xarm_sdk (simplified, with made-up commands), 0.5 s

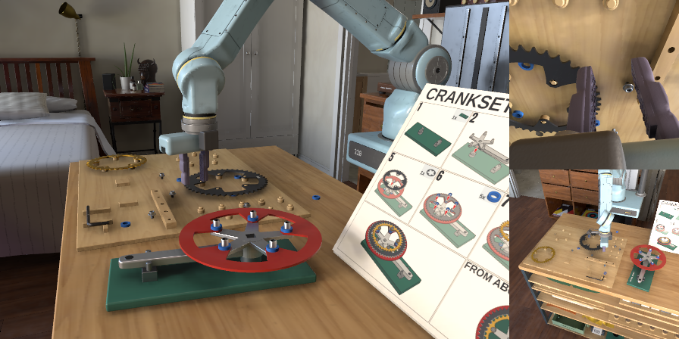R 631 73 901, 0 1 -100, 96 26 1, 29. Base. Camera 822 866 1156, -34 -89 -29, -93 35 1
arm.set_servo_cartesian([631.0, 73.5, 901.1, 179.6, -0.6, 105.4])
arm.set_gripper_position(344)
base.move(0.0, 0.0, 0.0)

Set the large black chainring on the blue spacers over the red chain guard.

arm.set_servo_cartesian([622.1, -2.5, 883.3, 179.6, -0.7, 100.5])
base.move(0.1, 0.2, 0.0)
